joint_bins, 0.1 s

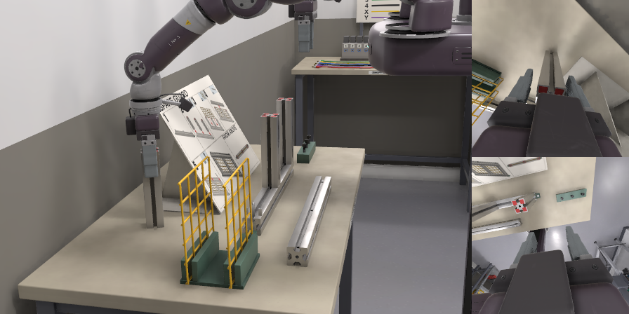R joints 19 3 33 117 0 27 -18, 333 -281 349, 0 0 -100, -1 -100 0, 60. L joints 1 88 2 39 0 52 21, 614 201 138, 0 0 -100, 38 -93 0, 68. Torso joints 957. Base. Camera 99 1432 537, 24 -93 -28, -97 -24 -3

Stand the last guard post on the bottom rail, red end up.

128 128 128 128 128 128 128 163 128 130 127 126 128 130 128 77 128 128 128 128
